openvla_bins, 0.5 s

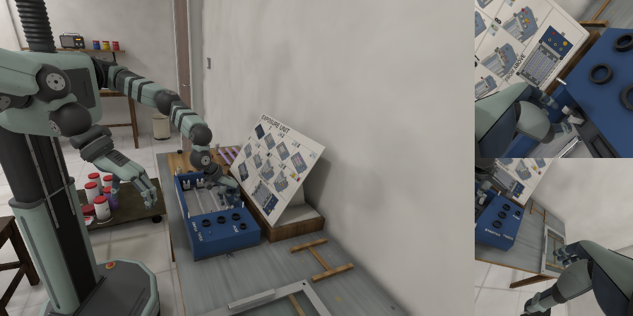R -234 89 550, -3 91 42, 99 10 -13, 81, tips 13 -8 104, 18 87 105, 3 87 105, -11 87 102. L -31 156 871, -5 91 42, -93 11 -35, 18, tips 13 -18 104, 13 -62 105, 5 -36 61, -8 -34 55. Base. Camera 1376, 4 -91 -42

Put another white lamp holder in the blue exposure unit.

128 128 128 128 128 128 255 128 128 128 128 128 128 128 128 128 128 128 128 85 86 182 123 94 120 73 128 126 128 128 130 128 128 128 129 128 128 128 128 128 128
